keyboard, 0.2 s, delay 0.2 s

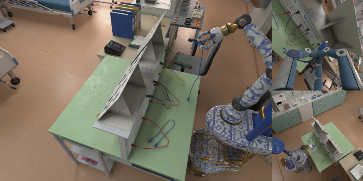R 394 609 923, -67 70 24, -4 -36 93, 0, tips 0 -8 133, 8 1 130, -3 6 135. Base. Camera 1185, 0 75 66, 100 0 0

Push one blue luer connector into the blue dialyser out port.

> a4 f1 s14
